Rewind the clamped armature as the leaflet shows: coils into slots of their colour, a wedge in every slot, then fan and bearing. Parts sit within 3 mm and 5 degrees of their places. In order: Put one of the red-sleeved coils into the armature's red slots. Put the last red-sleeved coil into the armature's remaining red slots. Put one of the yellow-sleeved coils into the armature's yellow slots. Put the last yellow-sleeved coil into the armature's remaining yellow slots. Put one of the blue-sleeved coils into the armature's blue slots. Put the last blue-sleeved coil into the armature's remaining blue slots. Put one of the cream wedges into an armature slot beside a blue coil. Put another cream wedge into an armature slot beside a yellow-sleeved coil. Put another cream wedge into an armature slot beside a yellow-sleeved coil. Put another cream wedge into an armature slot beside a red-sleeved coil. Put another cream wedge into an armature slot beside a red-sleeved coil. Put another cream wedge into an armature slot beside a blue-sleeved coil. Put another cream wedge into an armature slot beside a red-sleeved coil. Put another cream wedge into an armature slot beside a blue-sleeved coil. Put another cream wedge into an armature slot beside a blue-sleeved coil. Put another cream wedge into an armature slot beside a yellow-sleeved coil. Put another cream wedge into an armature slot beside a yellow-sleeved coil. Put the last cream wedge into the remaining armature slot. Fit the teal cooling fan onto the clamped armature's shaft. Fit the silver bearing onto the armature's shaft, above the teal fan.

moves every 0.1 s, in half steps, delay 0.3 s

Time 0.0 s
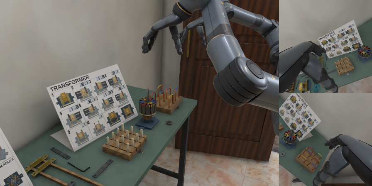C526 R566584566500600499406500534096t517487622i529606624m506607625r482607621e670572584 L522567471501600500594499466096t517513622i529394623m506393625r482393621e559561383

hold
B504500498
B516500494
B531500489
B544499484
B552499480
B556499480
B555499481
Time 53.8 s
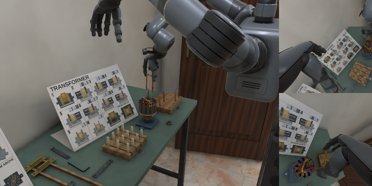C526 R513618532501600500460501592040t516508624i527584625m506545565r487542558e572521566 L476552462500600500556500417096t517513622i529394623m506393625r482393621e540534375

hold
hold
hold
R499502498502500499500
R497504497
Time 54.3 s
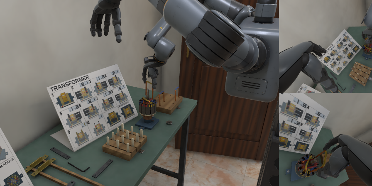C526 R513624532501600500457501590040t516508624i527584625m506545565r487542558e569525565 L476552462500600500556500417096t517513622i529394623m506393625r482393621e540534375

R497504497502500499500
R499506498
R502508499
R503510501
R501512502
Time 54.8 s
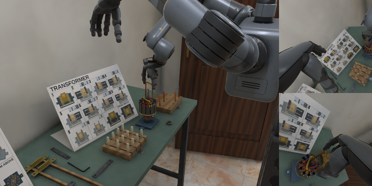C526 R512625531501600501457500590040t516508624i527584625m506545565r487542558e568525564 L476552462500600500556500417096t517513622i529394623m506393625r482393621e540534375

R500510500
hold
R500502500
hold
hold
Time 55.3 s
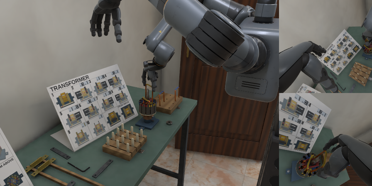C526 R513628531501600501457500590040t516508624i527584625m506545565r487542558e567527564 L476552462500600500556500417096t517513622i529394623m506393625r482393621e540534375

R500506500
R500516500
R500526500
R500532500t502506500
R500534500
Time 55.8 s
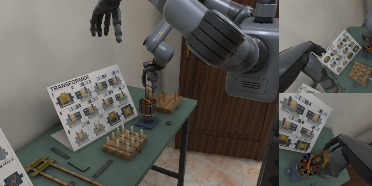C526 R513629531501600501457500590040t516508624i527584625m506545565r487542558e566527564 L476552462500600500556500417096t517513622i529394623m506393625r482393621e540534375

R502534499
R502530499e488514489
R500528500
R500524500
R500518500
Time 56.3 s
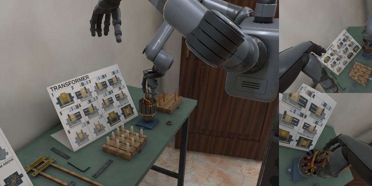C526 R513638531501600501457500590039t517508624i527584625m506545565r487542558e563533562 L476552462500600500556500417096t517513622i529394623m506393625r482393621e540534375

R500510500
R500506500
hold
hold
hold
